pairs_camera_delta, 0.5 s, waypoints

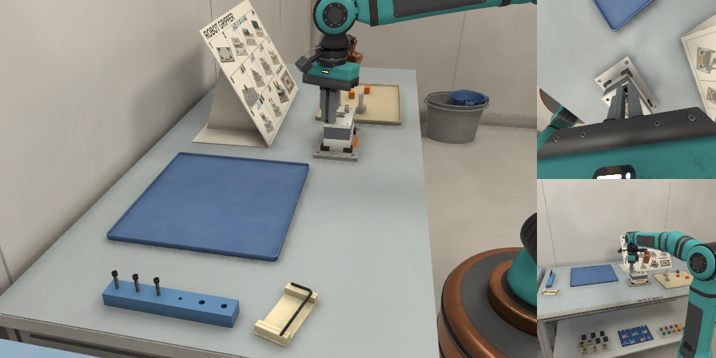R 132 -138 1083, 1 87 49, -83 -26 49, 7. Camera 495, -2 -87 -48

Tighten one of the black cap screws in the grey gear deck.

position x=+0 y=+0 z=+0 rotation rx=+0.3 ry=+34.5 rz=+19.0 grip=+13
